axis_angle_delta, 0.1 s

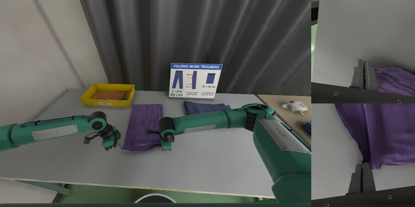R 431 -53 21, 4 -1 -100, 100 4 4, 2. L 394 194 62, -19 -31 -93, 94 20 -26, 2. Base. Head 0 42. Camera 139 1 630, 74 0 -67, 0 -100 0

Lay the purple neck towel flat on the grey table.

right position: -0.9 0.1 1.0; rotation: 0.12 0.73 -0.67 0.8; gripper: 0.4
left position: 0.0 0.2 0.4; rotation: -0.39 -0.61 -0.69 1.4; gripper: 0.5
base: 0.0 0.0 0.0
